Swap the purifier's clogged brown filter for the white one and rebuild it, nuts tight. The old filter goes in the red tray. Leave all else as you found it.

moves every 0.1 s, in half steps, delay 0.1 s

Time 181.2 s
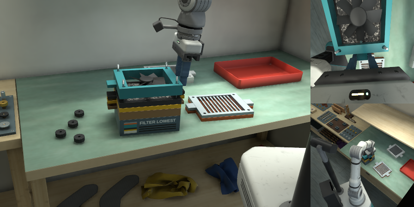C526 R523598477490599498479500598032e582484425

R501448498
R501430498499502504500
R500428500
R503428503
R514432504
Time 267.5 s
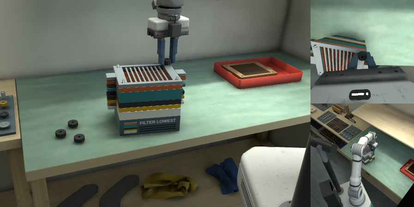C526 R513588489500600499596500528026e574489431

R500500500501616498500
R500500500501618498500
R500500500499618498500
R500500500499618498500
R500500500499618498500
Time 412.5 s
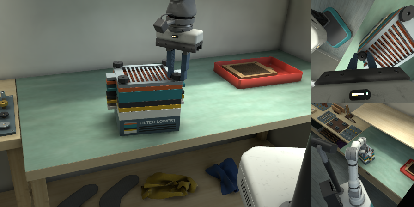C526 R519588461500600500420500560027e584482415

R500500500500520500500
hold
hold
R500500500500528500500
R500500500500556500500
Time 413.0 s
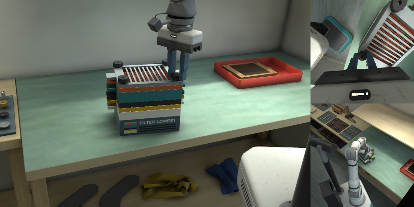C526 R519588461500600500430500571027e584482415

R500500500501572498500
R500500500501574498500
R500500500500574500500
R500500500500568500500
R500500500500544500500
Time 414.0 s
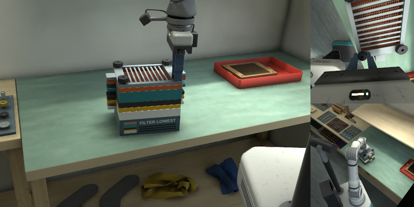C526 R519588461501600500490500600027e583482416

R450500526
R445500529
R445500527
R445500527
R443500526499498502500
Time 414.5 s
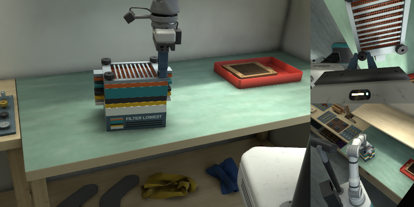C526 R507588467501600500492500600027e574486422

R443500526
R443500526
R443500526
R443500528
R445500529
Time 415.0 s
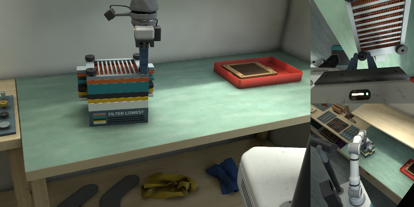C526 R494588474502600499492501600027e564493427

R445500527
R445500527499498502500
R448500526
R453500523
R462500517
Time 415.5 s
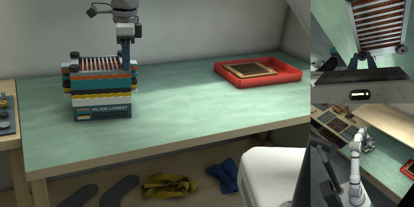C526 R482588480502600499491501600027e555500432

R470500513
R479500509
R488500505501496502500
hold
hold
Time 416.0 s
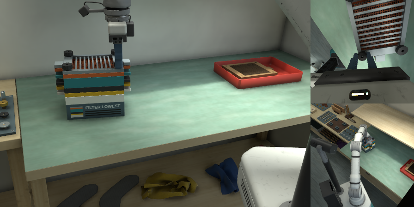C526 R479588482502600500490501600027e552503434

R500500500500500500500
hold
hold
hold
R500500500500500500519
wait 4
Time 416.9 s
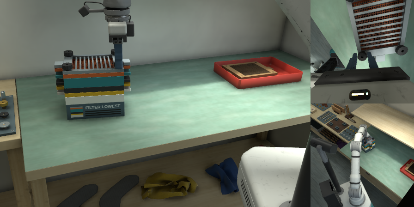C526 R478588482502600500490501600041e552503434

hold
R500498500500500500505
R498480499499500502500
R498458499499500502520
R513438491
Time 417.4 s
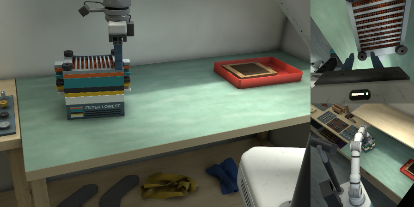C526 R478586482501600499490501600055e553502433

R535428478
R552426466
R560430460
R558440461
R552448466
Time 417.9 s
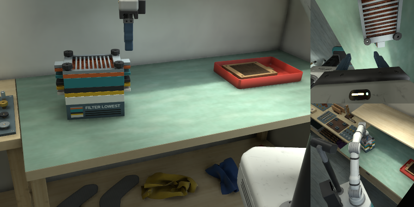C526 R489568475500600500490500600070e567490425

R542460476
R529472483
R515486490
hold
hold
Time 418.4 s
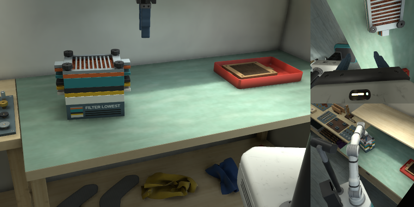C526 R497561470501600499490501600070e574486420

hold
hold
hold
hold
hold
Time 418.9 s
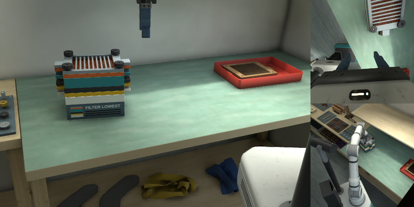C526 R497561470501600499490501600070e573486421

hold
hold
hold
hold
hold
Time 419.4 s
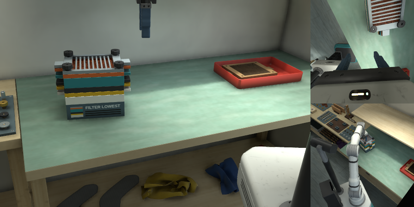C526 R497561470501600499490501600070e573486421

done
